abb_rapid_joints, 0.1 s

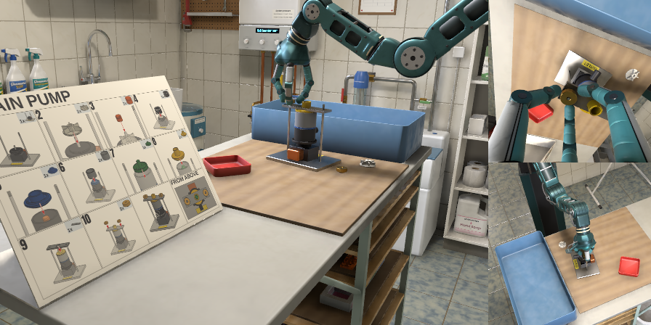R joints -20 39 83 -12 -83 -164, 604 167 176, 0 0 -100, -100 -2 0, 32, tips 0 -24 152, 21 12 153, -21 12 153. Torso joints 812. Base. Camera -195 1160 371, 67 -68 -29, -71 -70 2
MoveAbsJ [-20.0,38.5,82.6,-11.9,-82.7,-163.8], vmax, fine, tool0;
g_MoveTo 31.9;
Set_thumb [0.0,-24.4,152.0];
Set_index [20.7,11.9,152.7];
Set_middle [-21.2,12.2,152.6];
Set_torso [812.0];
Set_base [0.0,0.0,0.0];

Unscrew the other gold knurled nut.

MoveAbsJ [-23.2,41.6,76.7,-28.2,-88.7,-139.5], vmax, fine, tool0;
g_MoveTo 32.9;
Set_thumb [0.0,-24.2,152.0];
Set_index [21.4,12.2,152.6];
Set_middle [-21.8,12.4,152.6];
Set_base [-0.1,0.0,0.0];
